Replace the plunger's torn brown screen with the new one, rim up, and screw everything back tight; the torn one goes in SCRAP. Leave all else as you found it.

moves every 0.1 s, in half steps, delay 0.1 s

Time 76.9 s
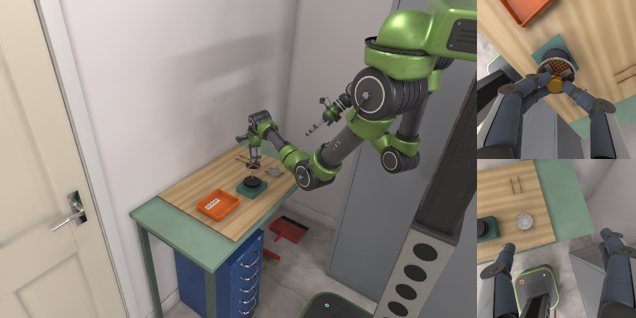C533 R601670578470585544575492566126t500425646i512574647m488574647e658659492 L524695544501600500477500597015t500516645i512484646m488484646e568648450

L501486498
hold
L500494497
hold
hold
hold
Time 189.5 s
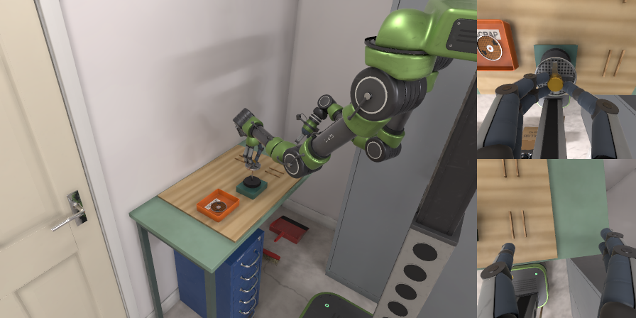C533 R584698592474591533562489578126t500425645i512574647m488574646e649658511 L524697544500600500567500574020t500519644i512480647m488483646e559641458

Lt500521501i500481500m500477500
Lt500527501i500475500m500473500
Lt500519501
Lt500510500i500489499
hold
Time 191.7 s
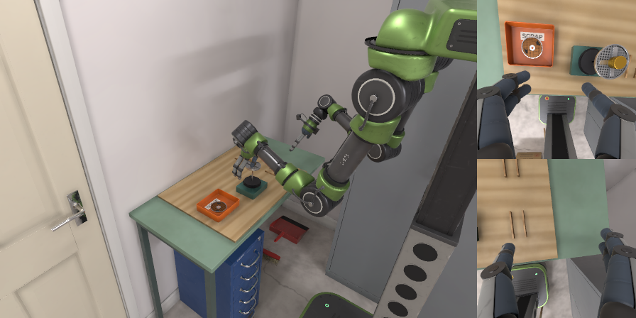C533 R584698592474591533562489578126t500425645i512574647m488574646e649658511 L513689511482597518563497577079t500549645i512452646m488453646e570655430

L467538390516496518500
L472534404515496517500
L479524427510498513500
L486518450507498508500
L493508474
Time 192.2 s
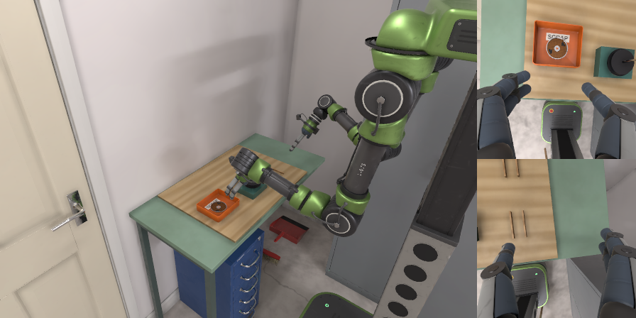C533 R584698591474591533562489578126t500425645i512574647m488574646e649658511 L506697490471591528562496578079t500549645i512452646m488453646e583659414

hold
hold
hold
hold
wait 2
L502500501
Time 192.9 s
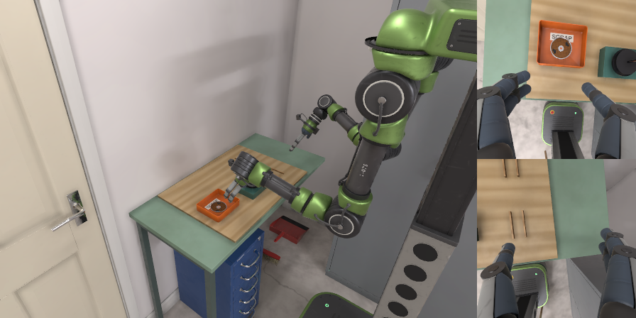C533 R584698592474591533562489578126t500425645i512574647m488574646e649658511 L506698488470591529561496579079t500549645i512452646m488453646e585659413

hold
hold
hold
hold
hold
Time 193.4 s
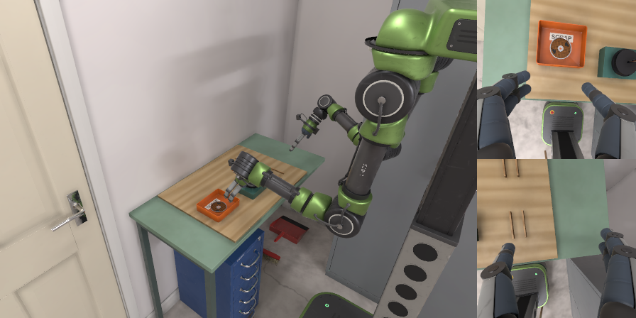C533 R584698592474591533562489578126t500425645i512574647m488574646e649658511 L506698488470591528561496579079t500549645i512452646m488453646e585659413

hold
hold
hold
hold
hold
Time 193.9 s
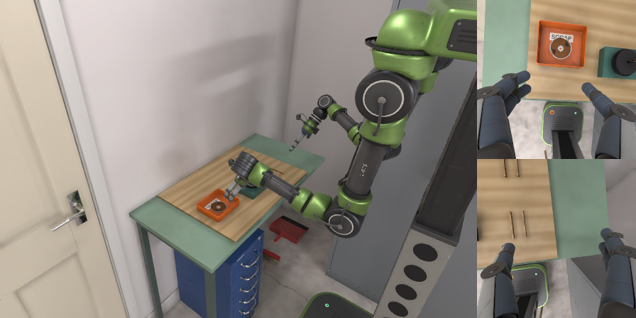C533 R584698592474591533562489578126t500425645i512574647m488574646e649658511 L506698488470591529561496579079t500549645i512452646m488453646e585659413

done
